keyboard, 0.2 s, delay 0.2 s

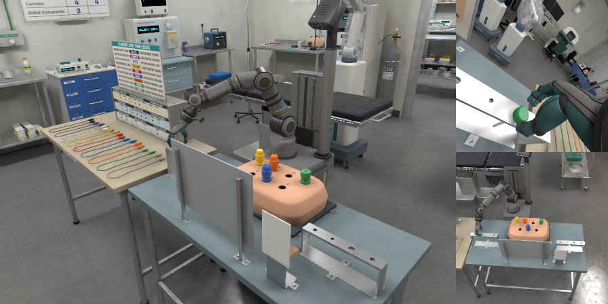R -249 577 1408, 0 100 0, -89 0 -46, 42, tips 12 12 105, 20 66 106, 5 66 105. Base. Camera 757, -2 40 92, 100 4 0

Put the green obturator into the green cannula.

> f2 x14 thumb 0 2 0 index 0 -3 0 middle 0 -3 0
